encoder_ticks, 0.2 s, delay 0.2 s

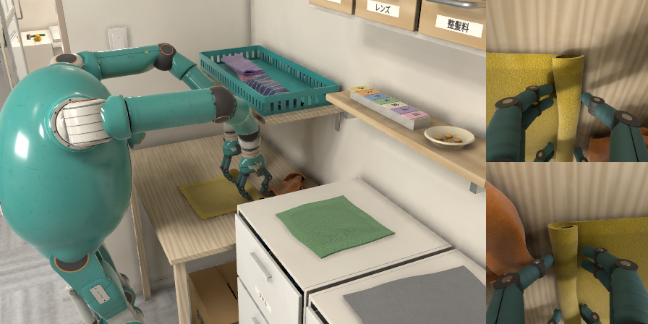R joints 98 23 -115 66 108 -47 -122, 539 -34 27, 10 5 -99, -99 1 -10, 41, tips 0 -30 145, 12 29 147, -12 29 146. L joints 98 32 -117 73 -74 45 55, 537 101 27, 10 -5 -99, 100 0 10, 41, tips 0 30 145, 12 -29 146, -12 -28 147. Torso joints 484. Base. Camera -68 -1414 868, 34 83 -43, 92 -39 -3
3166,2306,736,2797,3278,1508,658,41,0,-30,145,12,29,147,-12,29,146,3158,2416,720,2881,1212,2558,2669,41,0,30,145,12,-29,146,-12,-28,147,484,0,0,2048

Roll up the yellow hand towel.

3172,2304,724,2798,3304,1509,646,33,0,-25,145,12,24,146,-12,25,146,3157,2412,722,2877,1219,2569,2665,31,0,25,146,12,-25,147,-12,-23,147,484,0,0,2048
